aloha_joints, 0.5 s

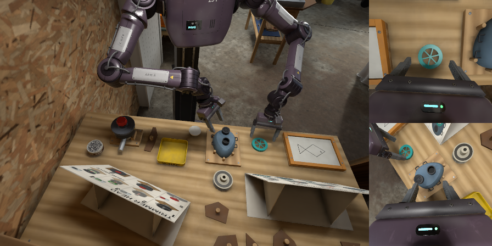R joints 51 34 -75 111 -59 -38 -76, 425 23 173, 29 39 -88, 66 -75 -11, 64. L joints 25 58 -52 98 -49 -29 -102, 463 269 59, 29 -13 -95, -41 -91 0, 100. Torso joints 899. Base. Camera 950 -258 902, -60 15 -78, 21 98 3
[0.428, 1.020, -0.904, 1.707, -0.855, -0.505, -1.786, 0.91, 0.896, 0.587, -1.309, 1.941, -1.036, -0.667, -1.322, 0.58, 0.899, 0.000, 0.000, 0.000]

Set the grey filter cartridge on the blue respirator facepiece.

[0.427, 1.021, -0.904, 1.707, -0.854, -0.504, -1.786, 0.91, 0.895, 0.850, -1.163, 1.958, -1.170, -0.450, -1.115, 0.69, 0.899, 0.000, 0.000, 0.000]
